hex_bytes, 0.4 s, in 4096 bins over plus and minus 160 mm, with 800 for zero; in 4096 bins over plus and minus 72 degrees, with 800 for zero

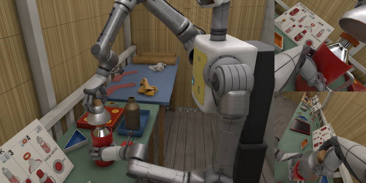R -204 465 919, 0 100 1, -68 1 -73, 54, tips 13 14 134, 26 84 135, 7 85 136, -11 47 60. L -203 682 919, -42 31 85, 90 0 44, 104, tips 8 15 131, 24 -114 134, 7 -111 135, -11 -110 131. Base. Camera 773, -2 39 92, 100 4 0

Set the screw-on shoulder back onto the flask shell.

82581AA038008008009E48008008008008008008008008008008008008007FF8068008008000007F58207EB8008008007FF84780380186A800800800800
